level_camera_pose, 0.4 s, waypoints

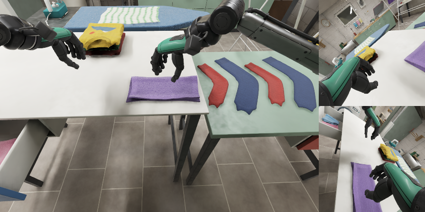R 20 293 376, -8 100 5, -83 -9 54, 41, tips 15 19 124, 21 75 125, 4 75 125, -13 76 122, -28 77 109. L -259 276 425, 11 97 21, -20 23 -95, 24, tips 15 -27 125, 21 -66 125, 4 -67 125, -13 -67 122, -27 -69 109. Base. Head 0 42. Camera 1284, 0 76 65, 100 0 0
R505573344492600505417491554041t500500500i500500500m500500500r500500500l500500500 L435569356511597521480523405024t500500500i500500500m500500500r500500500l500500500 B500500500 E500500

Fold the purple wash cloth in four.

R492575347496600501404496528045t500498500i500501500m500501500r500501500l500502500 L426568361511597519480521404022t500499500i500501500m500501500r500501500l500501500
